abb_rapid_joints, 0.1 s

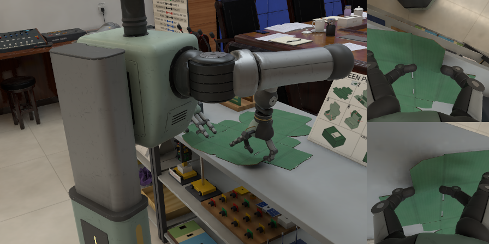R joints 89 33 -110 107 -63 -5 77, 474 -110 29, 0 14 -99, 8 99 14, 47, tips 0 -35 131, 23 103 129, 0 29 130, -23 103 129. L joints 92 45 -114 103 -62 2 52, 500 215 31, -1 -14 -99, 9 99 -14, 45, tips 0 34 130, 23 -103 129, 0 -29 130, -23 -103 129. Torso joints 734. Base. Camera -689 -826 738, 68 62 -38, 65 -75 -7
T_ROB_R: MoveAbsJ [88.9,33.4,-109.6,107.1,-63.1,-4.6,76.8], vmax, fine, tool0;
T_ROB_R: g_MoveTo 46.6;
T_ROB_R: Set_thumb [0.0,-34.9,130.7];
T_ROB_R: Set_index [23.0,102.9,128.8];
T_ROB_R: Set_middle [0.0,29.4,130.4];
T_ROB_R: Set_ring [-23.0,102.9,128.8];
T_ROB_L: MoveAbsJ [92.4,45.0,-113.9,103.0,-61.5,1.6,52.0], vmax, fine, tool0;
T_ROB_L: g_MoveTo 45.3;
T_ROB_L: Set_thumb [0.0,34.1,129.8];
T_ROB_L: Set_index [23.0,-102.9,128.8];
T_ROB_L: Set_middle [0.0,-28.9,130.2];
T_ROB_L: Set_ring [-23.0,-103.0,128.8];
Set_torso [733.8];
Set_base [0.0,0.0,0.0];

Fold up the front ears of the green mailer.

T_ROB_R: MoveAbsJ [90.0,32.2,-108.2,107.3,-64.2,-3.4,78.3], vmax, fine, tool0;
T_ROB_R: g_MoveTo 31.7;
T_ROB_R: Set_thumb [0.0,-24.9,126.7];
T_ROB_R: Set_index [23.0,102.3,128.9];
T_ROB_R: Set_middle [0.0,28.8,130.6];
T_ROB_R: Set_ring [-23.0,102.3,128.9];
T_ROB_L: MoveAbsJ [93.4,44.1,-112.7,104.1,-62.8,2.4,53.9], vmax, fine, tool0;
T_ROB_L: g_MoveTo 30.2;
T_ROB_L: Set_thumb [0.0,24.1,126.8];
T_ROB_L: Set_index [23.0,-102.4,128.9];
T_ROB_L: Set_middle [0.0,-29.3,130.8];
T_ROB_L: Set_ring [-23.0,-102.4,128.9];
Set_base [0.0,-0.1,0.0];
